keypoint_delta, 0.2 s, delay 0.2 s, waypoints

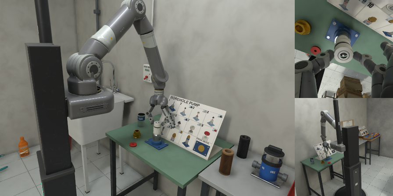R 83 502 1107, 1 100 -9, 93 -4 -36, 43, tips 0 -35 176, 30 94 176, 0 31 178, -30 105 172. Base. Camera 659, 1 30 95, 100 -4 0

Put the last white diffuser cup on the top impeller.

R500506501513499492487501504t500507498i500500500m500488497r500503498 B500500500
